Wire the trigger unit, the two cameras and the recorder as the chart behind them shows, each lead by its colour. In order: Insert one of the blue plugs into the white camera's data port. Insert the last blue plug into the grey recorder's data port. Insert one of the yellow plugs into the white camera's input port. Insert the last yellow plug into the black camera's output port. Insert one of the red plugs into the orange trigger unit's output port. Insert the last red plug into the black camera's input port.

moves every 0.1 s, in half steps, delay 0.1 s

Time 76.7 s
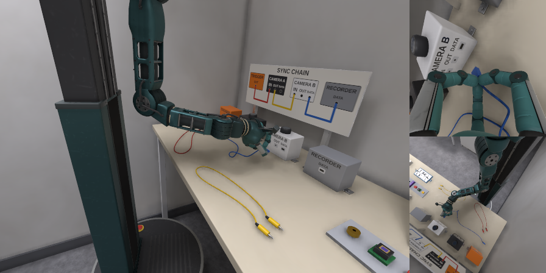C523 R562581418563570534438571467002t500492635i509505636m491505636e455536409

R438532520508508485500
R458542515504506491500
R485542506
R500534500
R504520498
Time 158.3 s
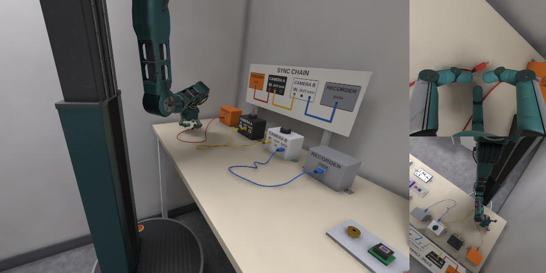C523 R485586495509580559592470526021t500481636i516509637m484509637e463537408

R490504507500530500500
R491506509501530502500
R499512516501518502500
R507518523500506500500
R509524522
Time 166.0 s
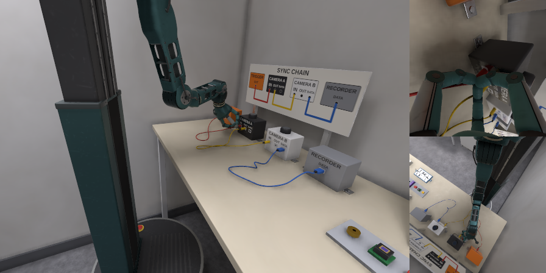C523 R546583488571570507566438456002t500489637i504502634m489506637e476534425

Rt500506496i497498498m508496495
Rt500505497i498499499m506496496
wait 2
Rt500502498i501501500m503498497
R497496499t500497498i507504501m498501498
R496492500t500493499i511506502m495503499
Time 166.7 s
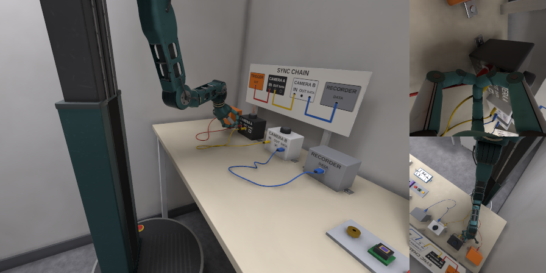C523 R546583488571570507565438456002t500489637i505503634m490506637e476534424

R490488498t500492500i510506502m494503500
R485482497
R479472498t500498500
R466456495
R458448492
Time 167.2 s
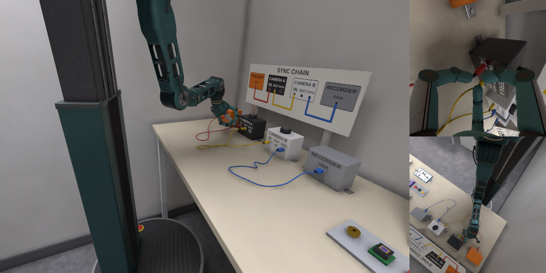C523 R542578488571570507565438456020t500481636i515509636m484509637e474534423

R470462493
R487484497
hold
hold
hold
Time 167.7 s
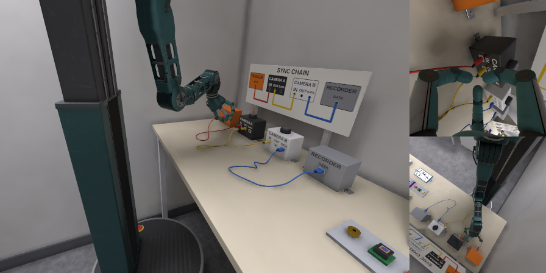C523 R536572487571570507566438456020t500481636i516509636m484509637e472535421

hold
R479480490t500495500i505503500m495503500
R460460480t500489500i510506500m490506500
R448452473t500486503i514508504m486508504
R450450472t500486508i514508508m487508508
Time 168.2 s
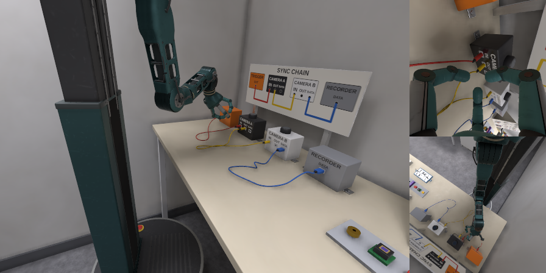C523 R532567484571570507565438456035t500474636i522513636m478513637e470535419

R449452475t500491507
R452454477
R470472486
R490490494
hold
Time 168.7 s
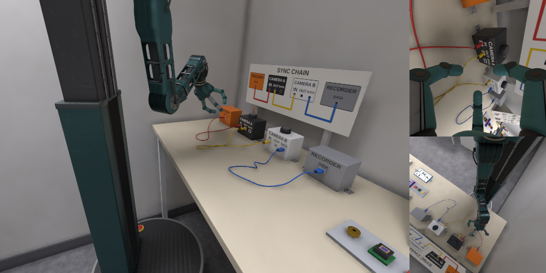C523 R521557479571570507565438456059t500463644i533519644m467519645e466536415

hold
Rt500499500
hold
hold
hold
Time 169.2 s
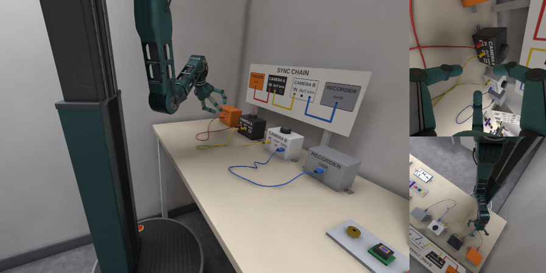C523 R521557479571570507565438456060t500462644i533519644m467519645e466536415

hold
hold
hold
hold
hold
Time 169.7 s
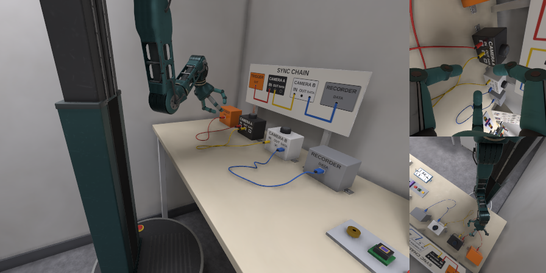C523 R521557479571570507565438456060t500462644i533519644m467519645e466536415

done
